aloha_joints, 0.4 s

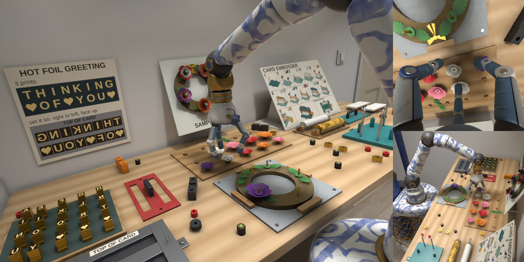R joints -28 23 -20 96 9 64 -39, 509 95 66, -2 -1 -100, 72 69 -2, 66, tips 0 -41 147, 35 20 147, -36 21 147. Torso joints 428. Base. Camera 6 460 344, 83 -45 -32, -50 -86 -9
[-0.487, 0.405, -0.357, 1.669, 0.149, 1.116, -0.680, 0.46, 0.000, -0.041, 0.147, 0.035, 0.020, 0.147, -0.036, 0.021, 0.147, 0.428, 0.000, 0.000, 0.000]

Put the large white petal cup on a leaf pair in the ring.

[-0.386, 0.598, -0.363, 1.375, 0.210, 1.217, -0.638, 0.47, 0.000, -0.040, 0.147, 0.036, 0.020, 0.147, -0.036, 0.021, 0.147, 0.428, 0.000, 0.000, 0.000]
